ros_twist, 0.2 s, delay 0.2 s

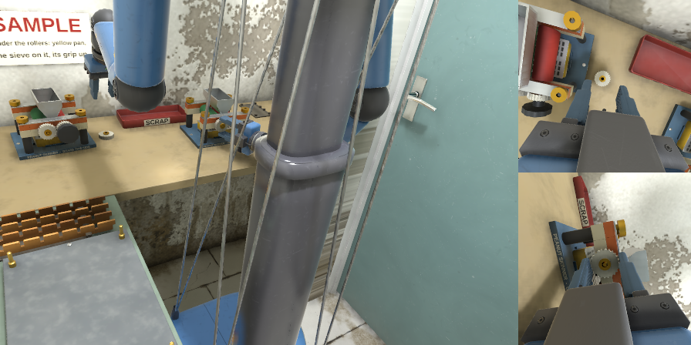R 390 -112 75, 93 37 0, 0 0 100, 42. L 558 211 152, 37 5 -93, 15 -99 0, 40. Base. Camera -564 411 572, 70 -50 -51, -52 -85 12

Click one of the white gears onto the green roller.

right_twist: {linear: {x: -0.002, y: 0.003, z: 0.000}, angular: {x: 0.00, y: 0.00, z: 0.00}}
right_gripper: {position: 0.052}
left_twist: {linear: {x: 0.000, y: 0.000, z: 0.000}, angular: {x: 0.00, y: 0.00, z: 0.00}}
left_gripper: {position: 0.040}
cmd_vel: {linear: {x: -0.003, y: 0.000}, angular: {z: 0.00}}
